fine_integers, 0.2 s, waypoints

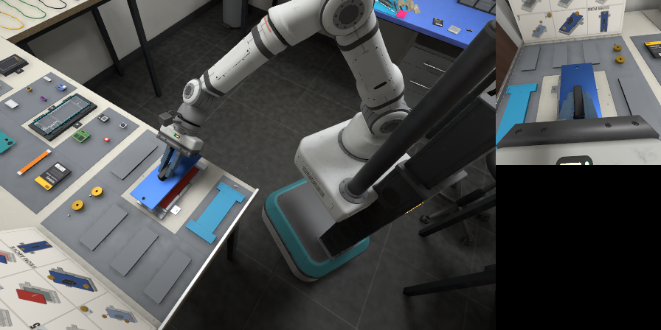R 185 647 71, -37 65 -66, 87 49 0, 16. Base. Camera -217 654 700, 44 -30 -85, -46 -88 7
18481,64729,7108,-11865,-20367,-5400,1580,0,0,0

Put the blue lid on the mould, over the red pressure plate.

17459,64128,6587,-11838,-20389,-5303,0,2,1,0
